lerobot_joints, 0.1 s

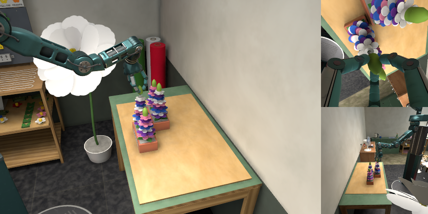R joints 13 47 56 23 -106 77, 615 -124 1052, 8 -30 -95, 6 -95 30, 22, tips 0 -19 152, 16 10 152, -17 10 151. Torso joints 842. Base. Camera -191 -1028 1731, 61 57 -55, 68 -73 -1
{"j1.pos": 13.3, "j2.pos": 46.7, "j3.pos": 56.4, "j4.pos": 23.1, "j5.pos": -105.9, "j6.pos": 77.2, "grip.pos": 15, "thumb_x.pos": 0.0, "thumb_y.pos": -19.5, "thumb_z.pos": 152.0, "index_x.pos": 16.5, "index_y.pos": 9.5, "index_z.pos": 151.8, "middle_x.pos": -17.0, "middle_y.pos": 9.8, "middle_z.pos": 151.4, "t1.pos": 842.4, "forward.pos": 0.0, "left.pos": 0.0, "turn_left.pos": 0.0}

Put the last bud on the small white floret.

{"j1.pos": 13.6, "j2.pos": 47.5, "j3.pos": 54.1, "j4.pos": 23.9, "j5.pos": -105.3, "j6.pos": 76.7, "grip.pos": 5, "thumb_x.pos": 0.0, "thumb_y.pos": -12.2, "thumb_z.pos": 148.6, "index_x.pos": 7.5, "index_y.pos": 2.5, "index_z.pos": 147.0, "middle_x.pos": -9.0, "middle_y.pos": 3.8, "middle_z.pos": 147.4, "t1.pos": 842.4, "forward.pos": 0.2, "left.pos": 0.0, "turn_left.pos": 0.0}
